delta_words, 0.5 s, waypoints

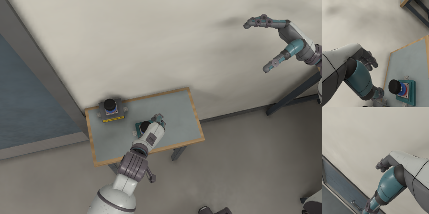R 334 675 444, -94 5 -33, -33 -23 91, 119, tips 21 -14 152, 30 130 154, 6 130 155. L 17 1093 294, -16 87 47, -64 27 -72, 66, tips 21 -15 153, 34 -101 155, 9 -101 155. Camera 1284, 6 94 34, 100 -6 0

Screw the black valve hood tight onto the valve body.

done
